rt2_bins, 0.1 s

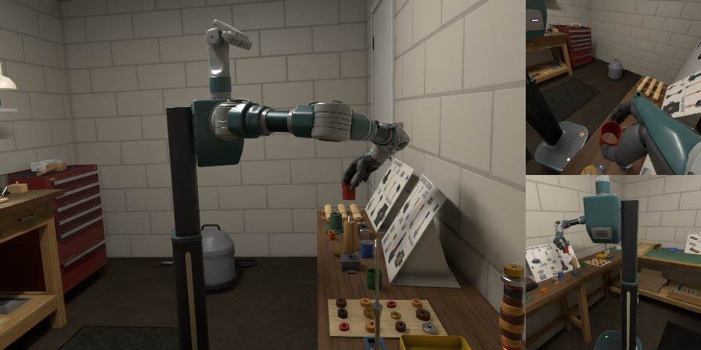R 447 -153 261, -49 3 -87, 4 100 1, 37, tips 15 20 124, 24 72 125, 7 73 125, -10 43 56, -22 42 51. Base. Camera -111 -1448 515, 20 97 -14, 98 -21 -5

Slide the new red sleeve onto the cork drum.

0 123 115 122 129 128 131 197 128 128 128 128 128 128 128 128 128 128 128 128 128 128 128 128 128 128
